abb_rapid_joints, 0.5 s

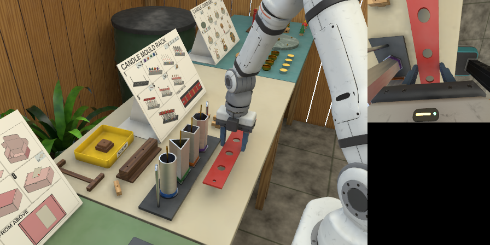R joints 37 35 117 -1 28 47, 431 -279 64, -1 0 -100, -99 -11 1, 56. Torso joints 545. Base. Camera 150 509 686, 42 -72 -55, -86 -51 1
MoveAbsJ [36.9,35.4,117.5,-0.6,27.5,47.2], vmax, fine, tool0;
g_MoveTo 55.7;
Set_torso [544.6];
Set_base [0.0,0.0,0.0];

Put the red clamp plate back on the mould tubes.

MoveAbsJ [34.7,26.6,116.4,-0.4,37.3,49.2], vmax, fine, tool0;
g_MoveTo 45.7;
Set_base [-0.1,0.0,0.0];
